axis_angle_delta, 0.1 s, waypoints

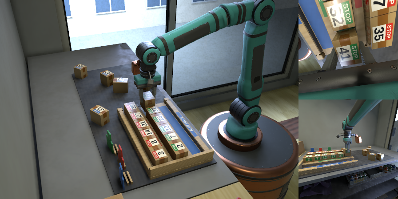R 629 216 106, 0 0 -100, 95 32 0, 49. Camera 677 1324 852, -4 -83 -56, -100 5 0

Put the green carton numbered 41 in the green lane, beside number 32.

position: -0.1 0.3 -0.9; rotation: 0.56 0.35 0.75 0.6; gripper: 4.7
